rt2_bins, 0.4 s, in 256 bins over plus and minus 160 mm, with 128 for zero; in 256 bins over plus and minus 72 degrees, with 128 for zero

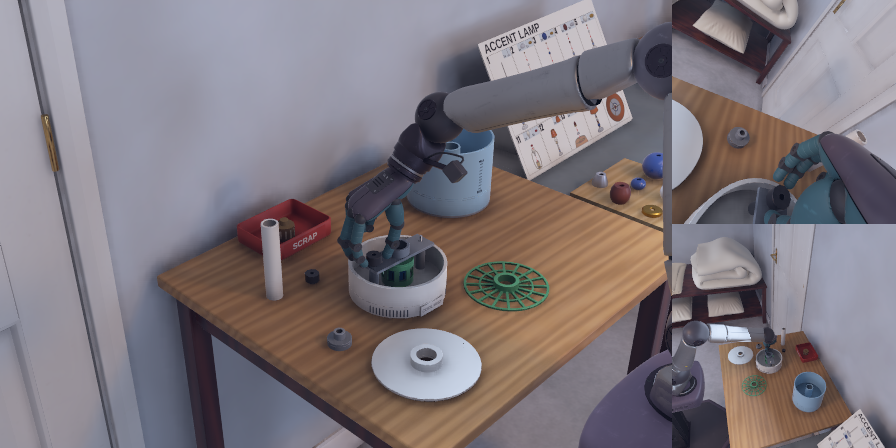R 552 115 96, 1 2 -100, 36 93 2, 29, tips 15 25 124, 23 68 125, 6 69 126, -10 41 66, -21 39 59. Base. Camera -273 967 867, 63 -59 -52, -69 -72 -2

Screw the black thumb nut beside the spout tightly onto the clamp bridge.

0 128 128 129 127 126 213 179 128 128 128 128 128 128 128 128 128 128 128 128 128 128 128 128 128 128
